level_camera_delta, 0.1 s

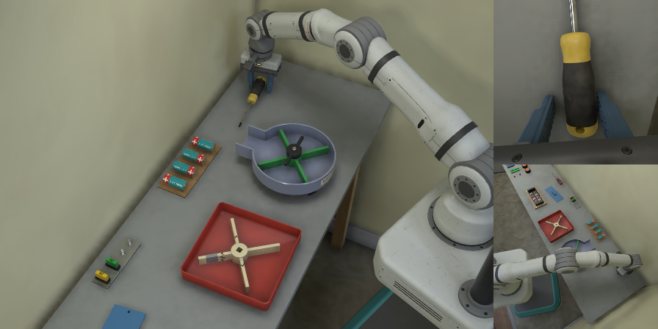R 40 1256 1415, 1 100 0, -94 0 33, 46. Base. Camera 1268, 0 75 66, 100 0 0

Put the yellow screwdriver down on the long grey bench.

R500474500500500500512 B500500500
